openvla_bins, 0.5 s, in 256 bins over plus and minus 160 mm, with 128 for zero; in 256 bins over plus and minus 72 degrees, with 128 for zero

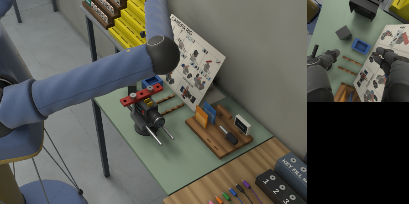R -7 -177 1852, -15 62 77, 57 -59 58, 104, tips 0 -64 177, 15 62 178, -15 62 178. Base. Camera 1342, -1 -71 -70

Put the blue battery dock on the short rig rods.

127 156 179 119 149 151 174 128 128 128 128 128 128 128 128 128 128 128 128
